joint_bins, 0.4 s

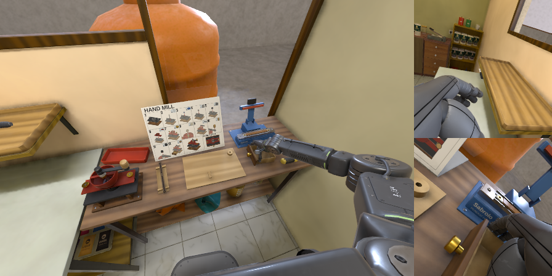R joints 59 56 -89 77 51 -30 41, 579 -362 38, 0 0 -100, 100 2 0, 81, tips 13 -20 98, 17 96 101, 3 95 103, -11 95 100, -24 87 86. L joints 13 142 -4 142 -111 78 6, 398 420 481, 79 25 -56, 30 -95 0, 81, tips 13 10 103, 18 -89 104, 3 -89 105, -11 -90 102, -24 -88 86. Torso joints 777. Base. Head -9 46. Camera 132 -12 669, 69 -10 -72, -15 -99 0

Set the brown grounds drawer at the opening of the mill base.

130 129 125 129 128 128 129 255 127 131 129 128 127 128 128 126 128 129 127 128 128 128 128 129 128 128 127 129 128 127 255 128 128 128 128 128 128 128 128 128 128 128 128 128 128 128 129 128 128 128 128 128
